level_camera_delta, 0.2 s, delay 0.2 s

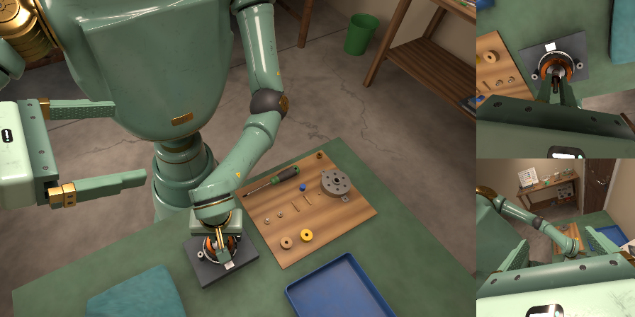R -146 285 225, 79 41 46, 49 3 -87, 110. L -44 703 255, 1 100 1, -100 1 0, 17. Base. Camera 820, 0 82 57, 100 0 0

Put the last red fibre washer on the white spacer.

R500500500 L499518500499500500494
